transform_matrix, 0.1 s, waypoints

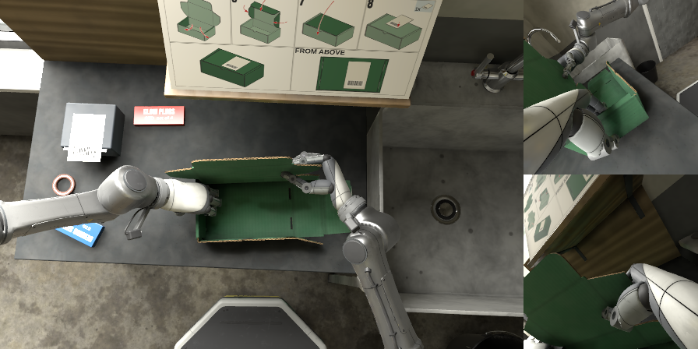R 590 -86 128, 17 94 -28, 99 -16 6, 0, tips 17 40 133, 24 52 135, 4 54 134, -11 55 132. L 514 115 24, 0 -6 -100, -3 100 -6, 10, tips 17 -40 131, 24 -65 134, 6 -66 134, -11 -66 130. Base. Camera 381 -25 1079, 20 0 -98, 1 -100 1
right matrix: -0.016 0.985 0.171 0.590 0.289 -0.159 0.944 -0.086 0.957 0.065 -0.283 0.128; gripper: 0.000; thumb: 0.017 0.040 0.133; index: 0.024 0.052 0.135; middle: 0.004 0.054 0.134; ring: -0.011 0.055 0.132
left matrix: -1.000 -0.031 -0.001 0.514 -0.031 0.997 -0.065 0.115 0.003 -0.065 -0.998 0.024; gripper: 0.010; thumb: 0.017 -0.040 0.131; index: 0.024 -0.065 0.134; middle: 0.006 -0.066 0.134; ring: -0.011 -0.066 0.130
base: 0.000 0.000 0.000

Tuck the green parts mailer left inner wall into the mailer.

right matrix: 0.002 0.986 0.164 0.590 0.291 -0.158 0.943 -0.086 0.957 0.046 -0.288 0.124; gripper: 0.001; thumb: 0.011 0.076 0.114; index: 0.017 0.025 0.117; middle: 0.005 0.044 0.129; ring: -0.011 0.048 0.129
left matrix: -0.999 -0.031 0.006 0.516 -0.032 0.997 -0.072 0.115 -0.003 -0.072 -0.997 0.021; gripper: 0.000; thumb: 0.013 -0.051 0.128; index: 0.023 -0.055 0.131; middle: 0.006 -0.062 0.133; ring: -0.011 -0.062 0.130
